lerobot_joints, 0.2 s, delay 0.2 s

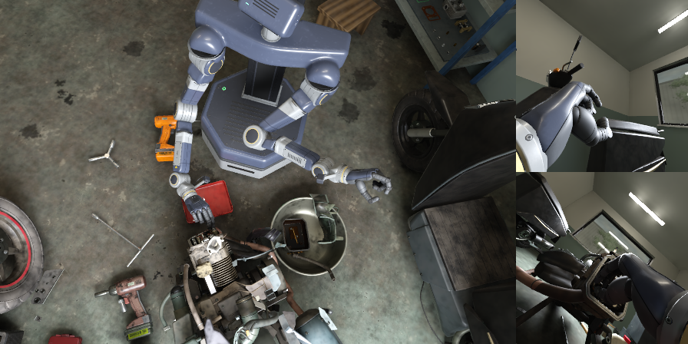R joints 36 24 -57 55 -30 47 37, 600 -50 287, 70 57 -43, 19 43 88, 3, tips 15 38 124, 23 56 125, 5 57 124, -10 43 56, -22 42 51. L joints -40 52 83 113 -35 15 14, 453 483 677, 66 75 4, 40 -31 -86, 12, tips 18 -28 106, 17 -66 108, 6 -43 74, -10 -40 66, -22 -39 60. Torso joints 23. Base. Camera 881 62 1641, -38 1 -92, -24 97 11
{"right_j1.pos": 35.6, "right_j2.pos": 24.2, "right_j3.pos": -56.7, "right_j4.pos": 54.7, "right_j5.pos": -30.3, "right_j6.pos": 47.1, "right_j7.pos": 37.2, "right_grip.pos": 3, "right_thumb_x.pos": 15.4, "right_thumb_y.pos": 38.1, "right_thumb_z.pos": 124.0, "right_index_x.pos": 23.4, "right_index_y.pos": 55.8, "right_index_z.pos": 125.0, "right_middle_x.pos": 5.4, "right_middle_y.pos": 56.7, "right_middle_z.pos": 124.0, "right_ring_x.pos": -10.0, "right_ring_y.pos": 42.8, "right_ring_z.pos": 55.8, "right_little_x.pos": -22.0, "right_little_y.pos": 41.7, "right_little_z.pos": 50.8, "left_j1.pos": -40.5, "left_j2.pos": 51.8, "left_j3.pos": 82.9, "left_j4.pos": 113.1, "left_j5.pos": -35.0, "left_j6.pos": 14.7, "left_j7.pos": 14.3, "left_grip.pos": 13, "left_thumb_x.pos": 17.9, "left_thumb_y.pos": -27.5, "left_thumb_z.pos": 106.1, "left_index_x.pos": 17.5, "left_index_y.pos": -66.5, "left_index_z.pos": 107.6, "left_middle_x.pos": 6.4, "left_middle_y.pos": -43.0, "left_middle_z.pos": 73.6, "left_ring_x.pos": -10.0, "left_ring_y.pos": -40.2, "left_ring_z.pos": 65.9, "left_little_x.pos": -21.5, "left_little_y.pos": -38.9, "left_little_z.pos": 59.6, "t1.pos": 22.6, "forward.pos": 0.0, "left.pos": 0.0, "turn_left.pos": 0.0}

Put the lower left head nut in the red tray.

{"right_j1.pos": 34.3, "right_j2.pos": 40.6, "right_j3.pos": -64.8, "right_j4.pos": 49.2, "right_j5.pos": -47.2, "right_j6.pos": 59.8, "right_j7.pos": 21.6, "right_grip.pos": 0, "right_thumb_x.pos": 15.7, "right_thumb_y.pos": 53.8, "right_thumb_z.pos": 118.0, "right_index_x.pos": 21.5, "right_index_y.pos": 48.3, "right_index_z.pos": 122.3, "right_middle_x.pos": 5.5, "right_middle_y.pos": 52.6, "right_middle_z.pos": 123.1, "right_ring_x.pos": -10.8, "right_ring_y.pos": 42.7, "right_ring_z.pos": 55.9, "right_little_x.pos": -21.5, "right_little_y.pos": 41.3, "right_little_z.pos": 51.4, "left_j1.pos": -40.5, "left_j2.pos": 51.8, "left_j3.pos": 82.9, "left_j4.pos": 113.1, "left_j5.pos": -35.0, "left_j6.pos": 14.7, "left_j7.pos": 14.3, "left_grip.pos": 13, "left_thumb_x.pos": 17.8, "left_thumb_y.pos": -27.5, "left_thumb_z.pos": 106.0, "left_index_x.pos": 17.4, "left_index_y.pos": -66.6, "left_index_z.pos": 107.6, "left_middle_x.pos": 6.4, "left_middle_y.pos": -43.9, "left_middle_z.pos": 73.0, "left_ring_x.pos": -10.0, "left_ring_y.pos": -40.1, "left_ring_z.pos": 65.8, "left_little_x.pos": -21.6, "left_little_y.pos": -39.0, "left_little_z.pos": 60.0, "t1.pos": 22.6, "forward.pos": 0.0, "left.pos": 0.0, "turn_left.pos": 0.0}
